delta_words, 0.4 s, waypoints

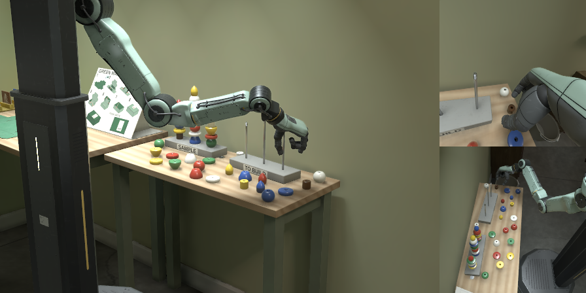R 247 596 1967, 0 94 34, 99 -4 13, 33, tips 19 20 149, 19 91 150, 8 52 90, -14 48 80. Camera 738, 0 28 96, 100 0 0

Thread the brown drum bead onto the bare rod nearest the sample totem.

R right 56 down 75 near 26 tipaway 6 cw 17 tipleft 2 close 1t500500500i500501500m500500500r500500500
